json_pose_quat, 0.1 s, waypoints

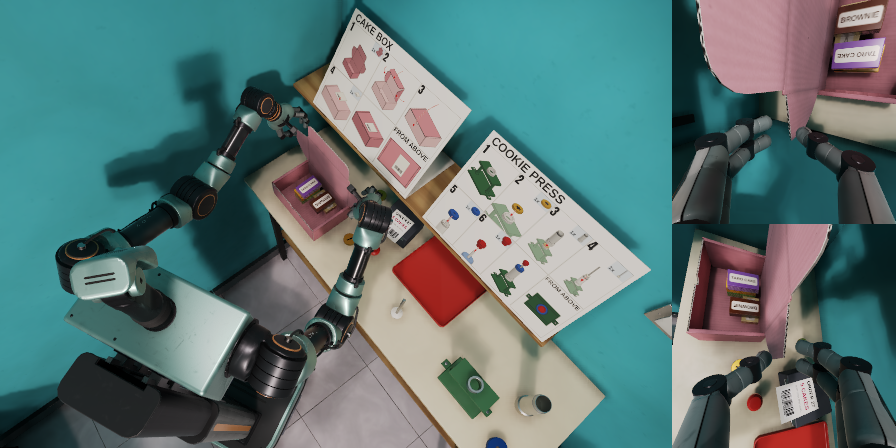R 623 -197 1049, 52 33 -79, 83 -40 38, 25, tips 0 -22 145, 12 21 147, -12 21 147. L 771 98 1058, 43 -25 -87, -78 37 -50, 26, tips 0 22 145, 12 -21 147, -12 -22 147. Base. Camera 13 -380 2238, 39 17 -91, 43 -90 2
{"right": {"position": [0.623, -0.197, 1.049], "rotation": [0.016, 0.771, 0.547, 0.325], "gripper": 0.025, "thumb": [0.000, -0.022, 0.145], "index": [0.012, 0.021, 0.147], "middle": [-0.012, 0.021, 0.147]}, "left": {"position": [0.771, 0.098, 1.058], "rotation": [0.121, -0.512, 0.819, -0.229], "gripper": 0.026, "thumb": [0.000, 0.022, 0.145], "index": [0.012, -0.021, 0.147], "middle": [-0.012, -0.022, 0.147]}, "base": [0.000, 0.000, 0.000]}

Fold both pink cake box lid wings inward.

{"right": {"position": [0.632, -0.188, 1.036], "rotation": [0.012, 0.770, 0.547, 0.327], "gripper": 0.027, "thumb": [0.000, -0.022, 0.146]}, "left": {"position": [0.774, 0.100, 1.037], "thumb": [0.000, 0.021, 0.145], "middle": [-0.012, -0.021, 0.146]}}
